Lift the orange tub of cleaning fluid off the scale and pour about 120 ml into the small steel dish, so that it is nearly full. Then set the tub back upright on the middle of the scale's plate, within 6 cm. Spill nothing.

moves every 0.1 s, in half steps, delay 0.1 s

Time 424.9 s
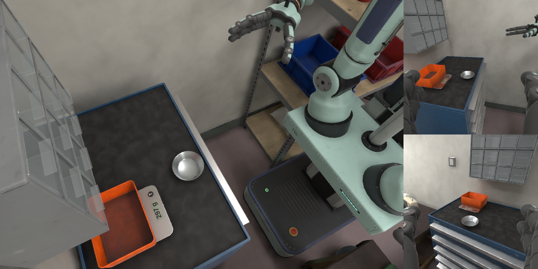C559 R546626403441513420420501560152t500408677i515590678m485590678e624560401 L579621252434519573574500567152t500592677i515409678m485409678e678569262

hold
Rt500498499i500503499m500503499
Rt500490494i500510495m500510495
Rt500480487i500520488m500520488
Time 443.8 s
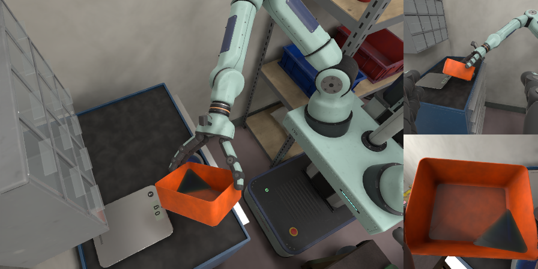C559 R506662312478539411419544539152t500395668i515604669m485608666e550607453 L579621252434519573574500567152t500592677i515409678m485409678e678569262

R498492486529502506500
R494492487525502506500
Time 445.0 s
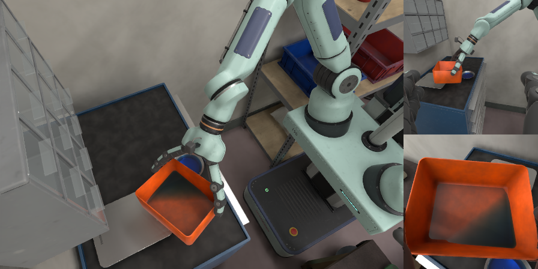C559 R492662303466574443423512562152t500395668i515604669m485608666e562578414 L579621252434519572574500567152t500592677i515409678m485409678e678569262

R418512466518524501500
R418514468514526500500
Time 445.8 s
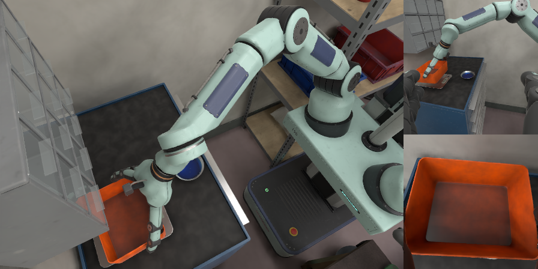C559 R458669290451583473451499587152t500395668i515604669m485608666e550594377 L579621251434519572574500567152t500592677i515409678m485409678e678569262

R481546493
R496538499
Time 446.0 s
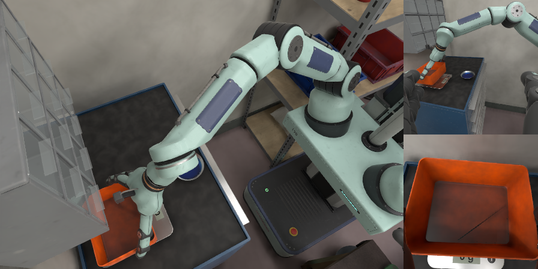C559 R454674289449583477455497589152t500395668i515604669m485608666e547600371 L579621251434519572574500567152t500592677i515409678m485409678e678569262

R498524502
R500512500
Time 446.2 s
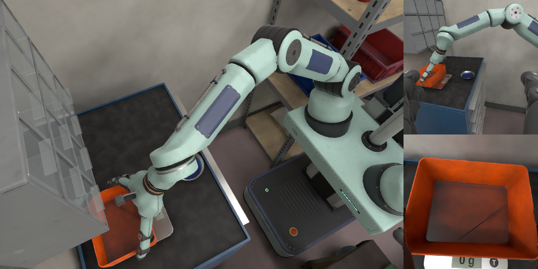C559 R453678289449583477455497589152t500395668i515604669m485608666e547601369 L579621252434519573574500567152t500592677i515409678m485409678e678569262

hold
hold
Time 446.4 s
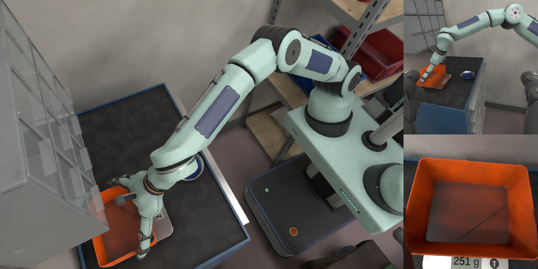C559 R453678289449583477455497589152t500395668i515604669m485608666e546601370 L579621252434519573574500567152t500592677i515409678m485409678e678569262

hold
hold
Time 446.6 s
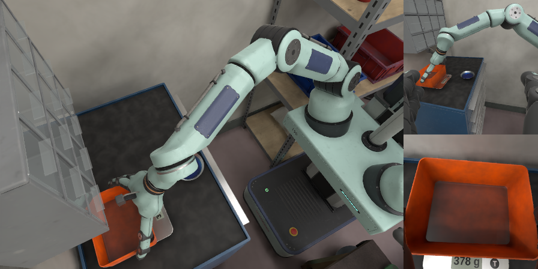C559 R453678289449583476455498589152t500395668i515604669m485608666e546601370 L579621252434519573574500567152t500592677i515409678m485409678e678569262

hold
hold
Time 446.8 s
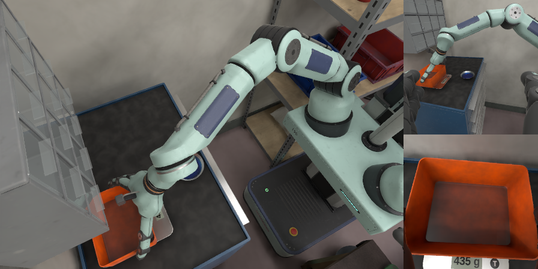C559 R453678289449583476455498589152t500395668i515604669m485608666e546601370 L579621252434519573574500567152t500592677i515409678m485409678e678569262

hold
hold
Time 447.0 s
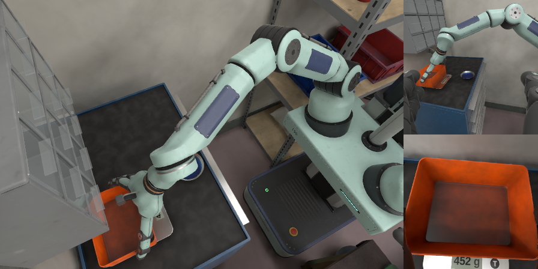C559 R453678289449583476455498589152t500395668i515604669m485608666e546601370 L579621252434519573574500567152t500592677i515409678m485409678e678569262

hold
hold
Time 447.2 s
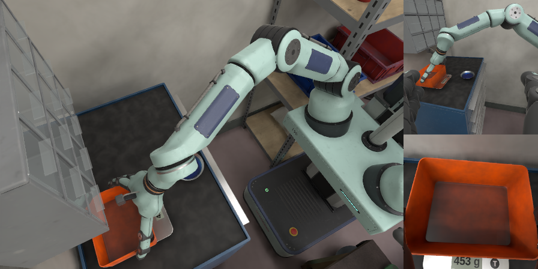C559 R453678289449583476455498589152t500395668i515604669m485608666e546601370 L579621252434519573574500567152t500592677i515409678m485409678e678569262

R500500500500500500500
hold
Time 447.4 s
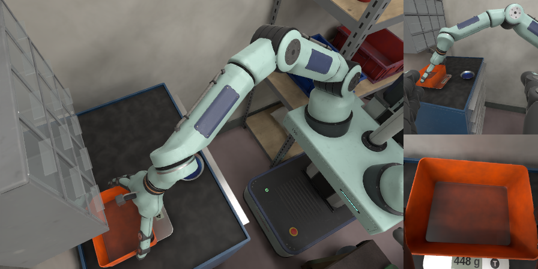C559 R453678289449583476455498589152t500395668i515604669m485608666e546601370 L579621252434519573574500567152t500592677i515409678m485409678e678569262

hold
R500498500
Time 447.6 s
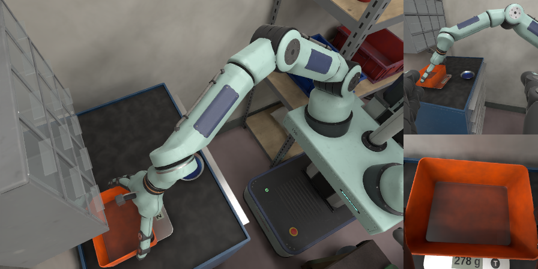C559 R453678289450583476455499589152t500395668i515604669m485608666e546602370 L579621252434519573574500567152t500592677i515409678m485409678e678569262

R500498500500500500500
hold
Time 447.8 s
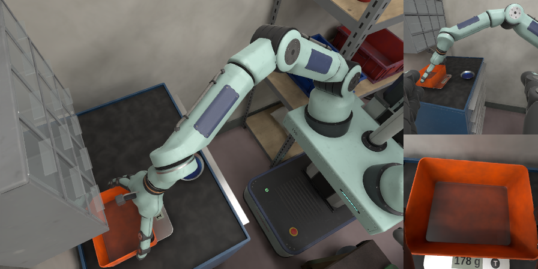C559 R453678288450583476455498589152t500395668i515604669m485608666e546601370 L579621252434519573574500567152t500592677i515409678m485409678e678569262

hold
hold
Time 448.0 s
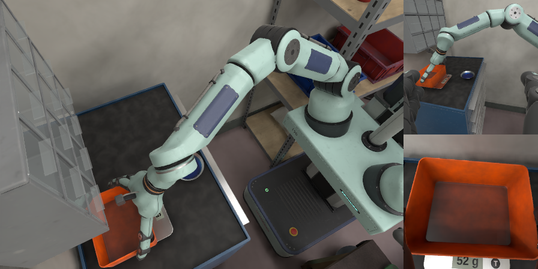C559 R453678288450583476455499589152t500395668i515604669m485608666e546602370 L579621252434519573574500567152t500592677i515409678m485409678e678569262

R500500500t500517508i500487506m500486508
Rt500506503i500495502m500495503
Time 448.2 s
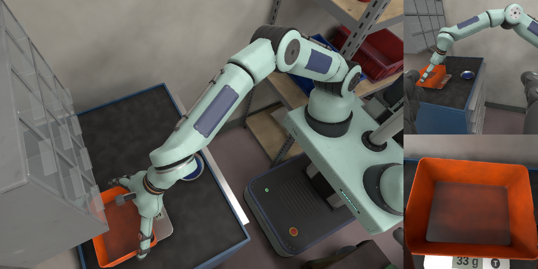C559 R453678288450583476455499589152t500395668i515604669m485608666e546602370 L579621252434519573574500567152t500592677i515409678m485409678e678569262

Rt500499500i500501500m500501500
Rt500499500i500501500
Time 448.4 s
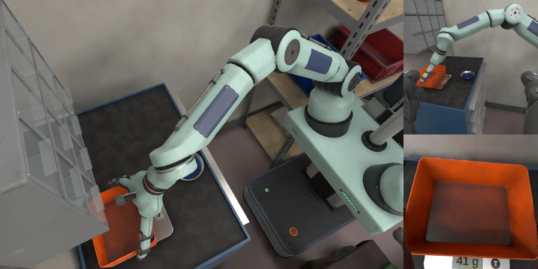C559 R453678288450583476455499589152t500395668i515605669m485609666e546602370 L579621252434519573574500567152t500592677i515409678m485409678e678569262

Rt500500499i500501499m500500499
Rt500500499m500500499
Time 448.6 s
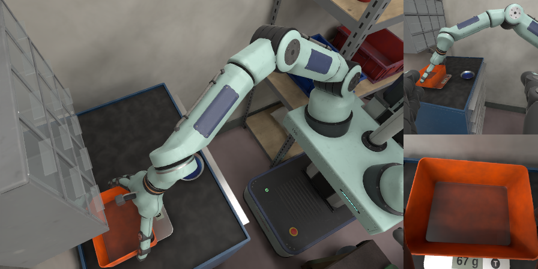C559 R453678288450583476455499589152t500393667i515606669m485611665e546602370 L579621252434519573574500567152t500592677i515409678m485409678e678569262

Rt500498498i500502497m500502498
Rt500494495i500507495m500505497
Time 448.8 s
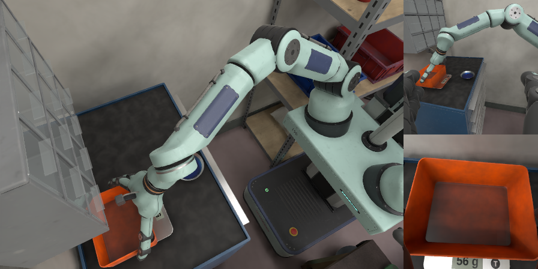C559 R453678288450583476455499589152t500393666i515606668m485611664e546602370 L579621252434519573574500567152t500592677i515409678m485409678e678569262

Rt500493495m500505497
Rm500502499
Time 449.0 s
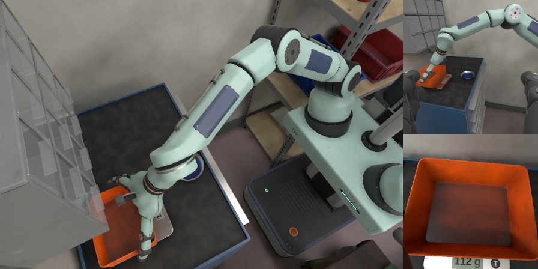C559 R453678288450583476455499589152t500389664i515610665m485613663e546602370 L579621252434519573574500567152t500592677i515409678m485409678e678569262

hold
R505492503t500496496i500505497m500504498
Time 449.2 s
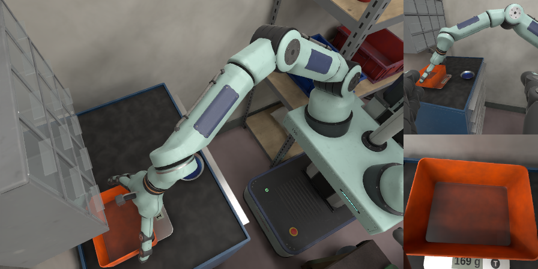C559 R453678288450583476455499589152t500386661i515612664m485614662e546602370 L579621252434519573574500567152t500592677i515409678m485409678e678569262

R513484506502500502500t500495496i500506497
R526466512t500496496i500505497
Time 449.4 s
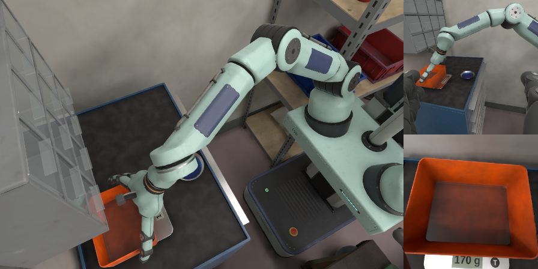C559 R454677289450583476455498589152t500384659i515615662m485616661e546601370 L579621252434519573574500567152t500592677i515409678m485409678e678569262

R541452516500500502500
R558442526499500504500
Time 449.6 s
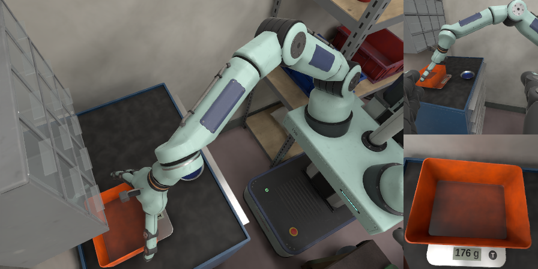C559 R457673290449583477455497589152t500382657i515618660m485618660e549598372 L579621251434519573574500567152t500592677i515409678m485409678e678569262

R573444532497500507500
R582444534497500507500
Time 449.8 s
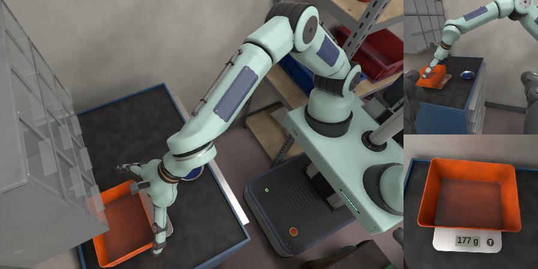C559 R464667293447581476455497589152t500381657i515618660m485618660e553591376 L579621252434519573574500567152t500592677i515409678m485409678e678569262

R582446534497500507500
R574450534499500506500
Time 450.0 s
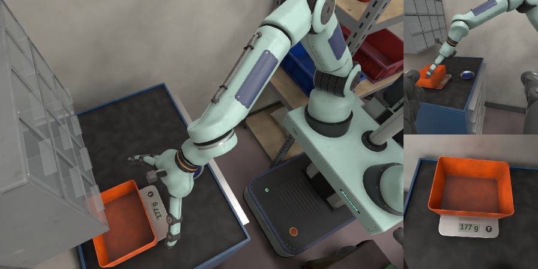C559 R472661297445579474455497589152t500381657i515618660m485618660e560583381 L579621252434519573574500567152t500592677i515409678m485409678e678569262

R565456529499500504500
R548468521498500502500
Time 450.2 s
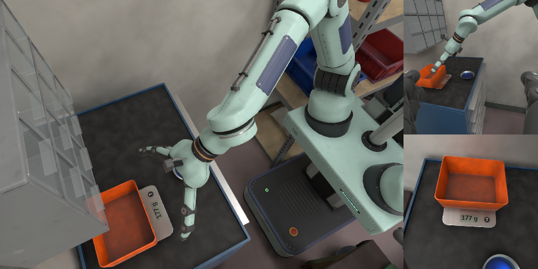C559 R480656301442577474455497589152t500381657i515618660m485618660e567576387 L579621252434519573574500567152t500592677i515409678m485409678e678569262

R528480514500500502500
R513492506
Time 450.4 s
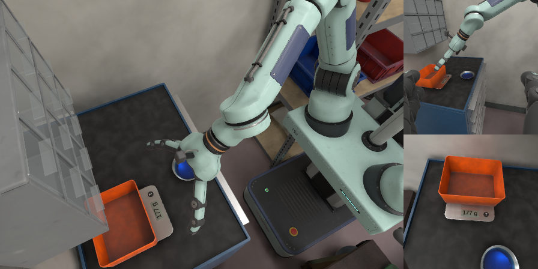C559 R484653303442576473455497589152t500381657i515618660m485618660e572573391 L579621252434519573574500567152t500592677i515409678m485409678e678569262

hold
hold
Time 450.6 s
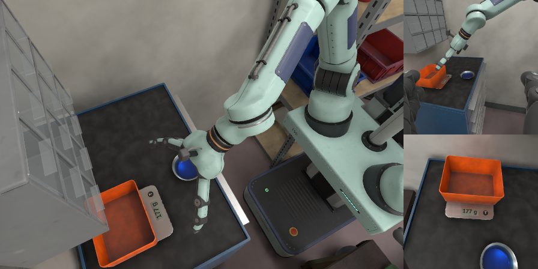C559 R485652303441576473455497589152t500381657i515618660m485618660e573572392 L579621252434519573574500567152t500592677i515409678m485409678e678569262

hold
hold
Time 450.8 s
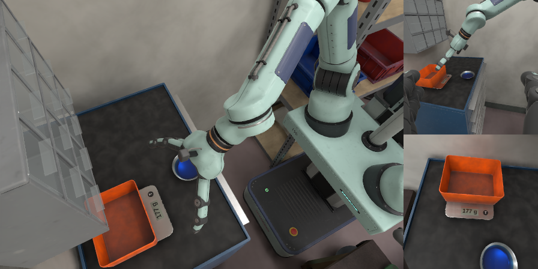C559 R485652303441577473455497589152t500381657i515618660m485618660e573572392 L579621252434519573574500567152t500592677i515409678m485409678e678569262

hold
hold
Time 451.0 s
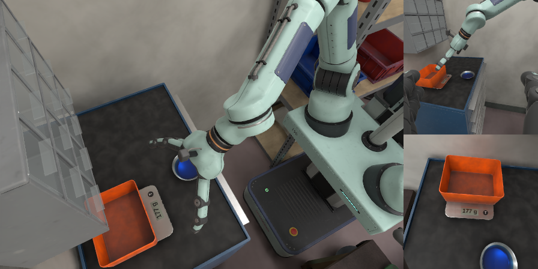C559 R485652303442577473455497589152t500381657i515618660m485618660e573572392 L579621252434519573574500567152t500592677i515409678m485409678e678569262

hold
hold
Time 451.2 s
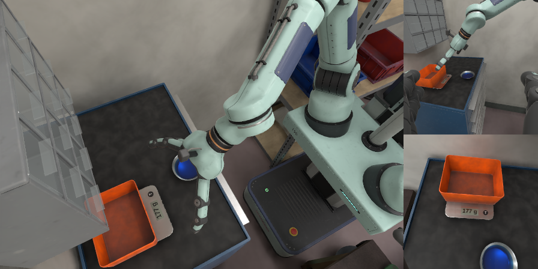C559 R485652303442577473455497589152t500381657i515618660m485618660e573572392 L579621252434519573574500567152t500592677i515409678m485409678e678569262

hold
hold
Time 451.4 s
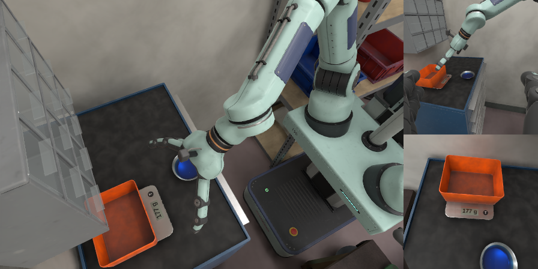C559 R485652303442577473455497589152t500381657i515618660m485618660e573572392 L579621252434519573574500567152t500592677i515409678m485409678e678569262

hold
hold
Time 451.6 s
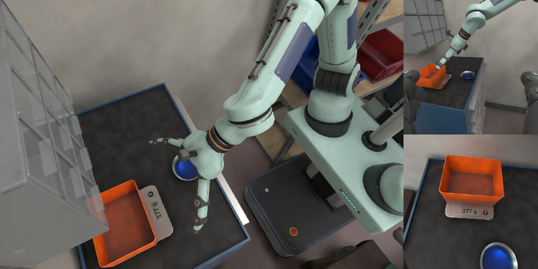C559 R485652303442577473455497589152t500381657i515618660m485618660e573572392 L579621252434519573574500567152t500592677i515409678m485409678e678569262

hold
hold
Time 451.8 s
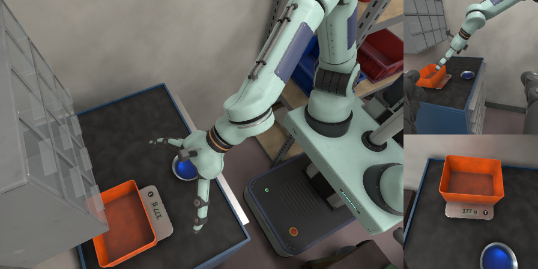C559 R485652303442577473455497589152t500381657i515618660m485618660e573572392 L579621252434519573574500567152t500592677i515409678m485409678e678569262

hold
hold
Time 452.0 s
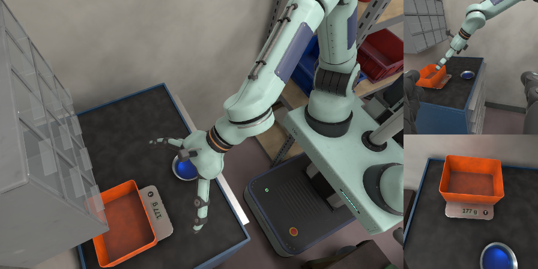C559 R485652303442577473455497589152t500381657i515618660m485618660e573572392 L579621252434519573574500567152t500592677i515409678m485409678e678569262

done
